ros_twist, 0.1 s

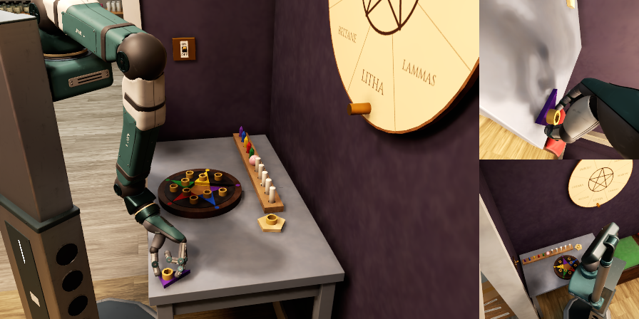R 21 -389 27, -52 -35 -78, 62 -78 -6, 19, tips 15 23 124, 16 71 126, 6 44 74. Base. Camera -519 -1061 782, 68 57 -46, 64 -77 1

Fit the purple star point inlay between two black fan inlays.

twist: {linear: {x: 0.006, y: 0.004, z: -0.001}, angular: {x: 0.00, y: 0.00, z: 0.00}}
gripper: {position: 0.013}
thumb: {thumb_x: 0.000, thumb_y: 0.027, thumb_z: 0.000}
index: {index_x: 0.000, index_y: -0.026, index_z: 0.000}
middle: {middle_x: 0.000, middle_y: 0.000, middle_z: 0.000}
cmd_vel: {linear: {x: 0.000, y: 0.000}, angular: {z: 0.00}}
